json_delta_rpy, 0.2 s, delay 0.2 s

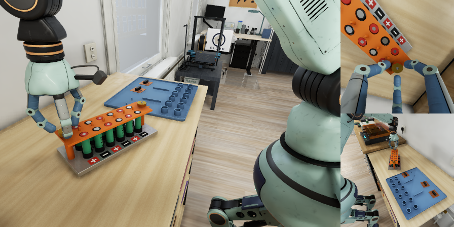R 499 252 105, 0 0 -100, 4 100 0, 36, tips 0 -26 147, 22 13 147, -22 13 147. Base. Camera 168 508 353, 28 -83 -49, -93 -35 6

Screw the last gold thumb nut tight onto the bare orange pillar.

{"arm": {"rotation": {"roll": 0.0, "pitch": 0.0, "yaw": 23.8}}}
